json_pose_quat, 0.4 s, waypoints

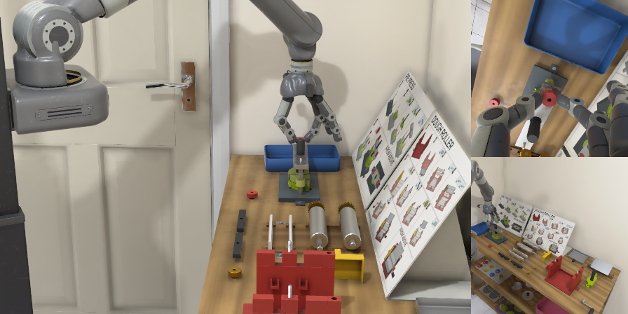R 730 111 930, 0 0 -100, 99 -12 0, 21, tips 0 -24 175, 30 101 174, 0 21 178, -30 95 176. Base. Camera -259 -1648 1551, 39 86 -32, 91 -41 0
{"arm": {"position": [0.730, 0.111, 0.930], "rotation": [0.002, 0.747, 0.664, 0.001], "gripper": 0.021, "thumb": [0.000, -0.024, 0.175], "index": [0.030, 0.101, 0.174], "middle": [0.000, 0.021, 0.178], "ring": [-0.030, 0.095, 0.176]}, "base": [0.000, 0.000, 0.000]}

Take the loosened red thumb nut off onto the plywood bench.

{"arm": {"position": [0.730, 0.112, 0.932], "rotation": [0.001, 0.390, 0.921, 0.000], "gripper": 0.006, "thumb": [0.000, -0.009, 0.170], "index": [0.030, 0.100, 0.174], "middle": [0.000, -0.001, 0.169], "ring": [-0.030, 0.094, 0.177]}}
